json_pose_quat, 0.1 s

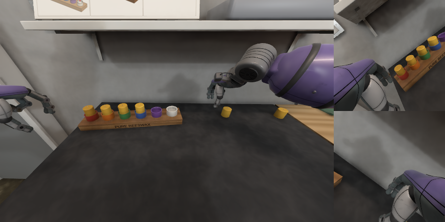R 651 -203 92, 13 0 -99, 99 2 13, 49, tips 15 15 125, 24 79 125, 7 79 125, -10 41 66. L 476 374 132, 20 -2 -98, -97 9 -20, 52, tips 15 -13 124, 24 -80 125, 6 -80 126, -10 -40 66. Base. Head 0 35. Camera 223 0 335, 82 0 -57, 0 -100 0
{"right": {"position": [0.651, -0.203, 0.092], "rotation": [0.046, 0.698, 0.713, 0.047], "gripper": 0.049, "thumb": [0.015, 0.015, 0.125], "index": [0.024, 0.079, 0.125], "middle": [0.007, 0.079, 0.125], "ring": [-0.010, 0.041, 0.066]}, "left": {"position": [0.476, 0.374, 0.132], "rotation": [0.070, -0.669, 0.736, -0.076], "gripper": 0.052, "thumb": [0.015, -0.013, 0.124], "index": [0.024, -0.080, 0.125], "middle": [0.006, -0.080, 0.126], "ring": [-0.010, -0.040, 0.066]}, "base": [0.000, 0.000, 0.000], "head": [0.001, 0.612]}

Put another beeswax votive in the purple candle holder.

{"right": {"position": [0.657, -0.248, 0.086], "rotation": [0.043, 0.704, 0.707, 0.043], "gripper": 0.050, "thumb": [0.015, 0.014, 0.125], "middle": [0.007, 0.080, 0.125]}, "left": {"rotation": [0.069, -0.669, 0.736, -0.075], "index": [0.024, -0.079, 0.125], "middle": [0.006, -0.080, 0.125], "ring": [-0.010, -0.040, 0.065]}}
